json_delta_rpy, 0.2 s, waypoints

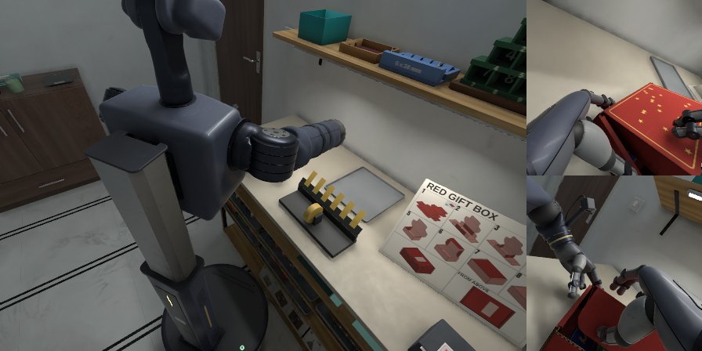R 498 30 133, 47 14 -87, 87 9 49, 60, tips 15 10 124, 24 84 125, 6 84 125, -10 41 66, -21 39 59. L 575 70 71, -59 -69 -42, -81 51 28, 96, tips 15 12 123, 24 -106 124, 6 -107 125, -10 -40 66, -22 -40 59. Base. Camera -355 -392 807, 68 30 -67, 42 -91 2

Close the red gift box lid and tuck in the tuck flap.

{"right": {"position": {"x": 0.8, "y": 0.4, "z": -5.6}, "rotation": {"roll": -0.2, "pitch": 3.3, "yaw": 0.0}, "grip": 0.59, "thumb": {"thumb_x": -0.1, "thumb_y": 3.1, "thumb_z": 0.1}, "index": {"index_x": -0.1, "index_y": 0.7, "index_z": 0.1}, "middle": {"middle_x": 0.0, "middle_y": 0.5, "middle_z": 0.3}, "ring": {"ring_x": -0.1, "ring_y": 0.1, "ring_z": 0.1}, "little": {"little_x": 0.2, "little_y": 0.0, "little_z": 0.0}}, "left": {"position": {"x": 0.0, "y": -0.1, "z": -0.2}, "rotation": {"roll": 0.0, "pitch": 0.0, "yaw": -0.1}, "thumb": {"thumb_x": 0.1, "thumb_y": 0.0, "thumb_z": 0.4}, "index": {"index_x": 0.1, "index_y": 0.9, "index_z": 0.6}, "middle": {"middle_x": 0.0, "middle_y": 0.3, "middle_z": 0.1}, "little": {"little_x": 0.1, "little_y": 0.0, "little_z": 0.1}}}
